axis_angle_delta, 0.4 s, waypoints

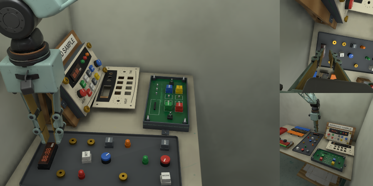R 1016 134 85, -2 -1 -100, -100 -9 2, 26. Base. Camera 706 673 604, 10 -83 -56, -99 -12 0

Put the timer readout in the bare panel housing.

position: 1.8 1.4 -1.6; rotation: 0.43 -0.90 0.03 1.4
base: -0.1 0.0 0.0
